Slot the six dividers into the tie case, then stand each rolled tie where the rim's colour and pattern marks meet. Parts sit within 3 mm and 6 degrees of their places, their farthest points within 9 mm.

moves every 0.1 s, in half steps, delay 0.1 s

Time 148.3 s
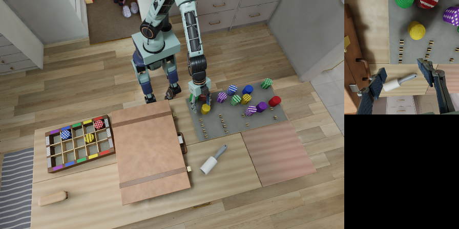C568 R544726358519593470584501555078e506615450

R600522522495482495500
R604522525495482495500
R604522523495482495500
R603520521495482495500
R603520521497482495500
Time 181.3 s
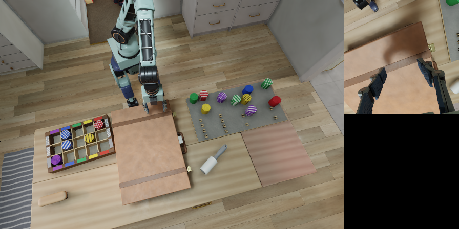C568 R481719350501599490599501514078e469617438

R601506530504486501500e541520509
R603512529504488499500e539522507
R599520530504488499500e540526503
R597526529504490499500e541530501
R597532529504490499500e543536498
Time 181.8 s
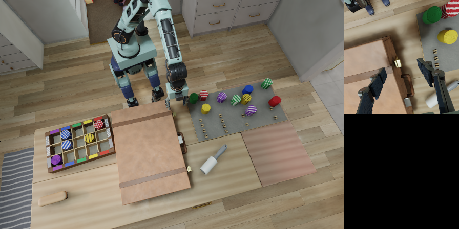C568 R509722358501600494597501526078e480623440

R597538527504490499500
R595544527502490500500
R590550526502492500500
R588554527502492500500
R586556525502492500500
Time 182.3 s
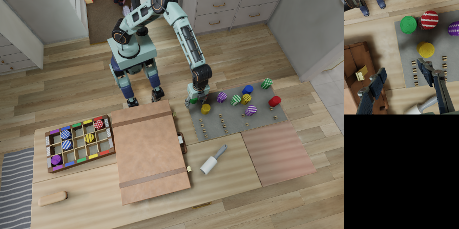C568 R535733365500600497594501534078e493635439

R579558523502494500500
R566558520502494500500e537556493
R542550511e528542496
R522536507e514524497
R507516503e504508499
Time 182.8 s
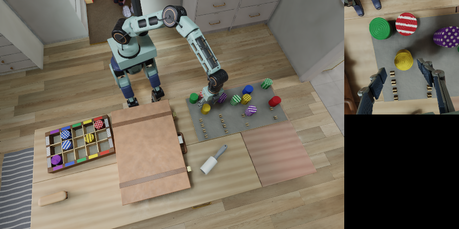C568 R554748371499600499592501540078e503650436

R500504500
hold
hold
R498512499502498500500
R498524500
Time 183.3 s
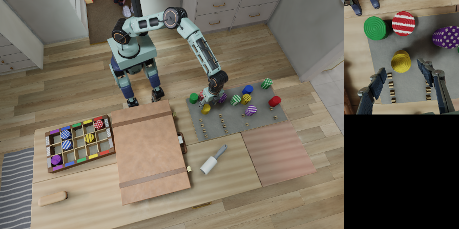C568 R555751371500600499592501540078e504651436

R500530498
R500528500
R500524500
R500518500
R500510500
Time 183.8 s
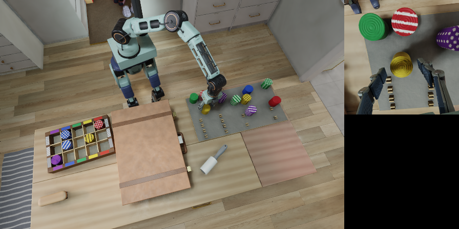C568 R555758371500600500591500540078e505654435

hold
hold
R500498500500498500471
hold
hold
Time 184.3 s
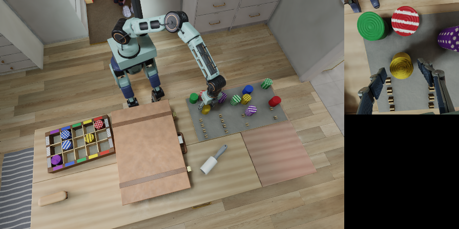C568 R555759371500600500591500541076e505654434

hold
hold
hold
R500498500
R500480500500500500494
R500456500
